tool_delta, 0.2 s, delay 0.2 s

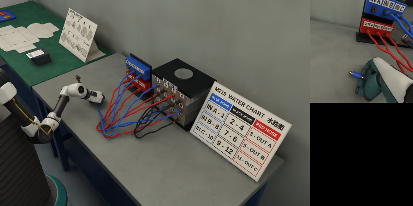R -349 1164 1423, -12 93 36, 95 0 30, 5, tips 18 32 106, 18 61 108, 6 44 74, -10 41 66, -21 39 59. Base. Camera 2010, 1 64 77, 100 -1 0

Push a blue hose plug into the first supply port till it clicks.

R500500501500500500496t501509495i501489494m500500498r500500498l500500498 B500500500
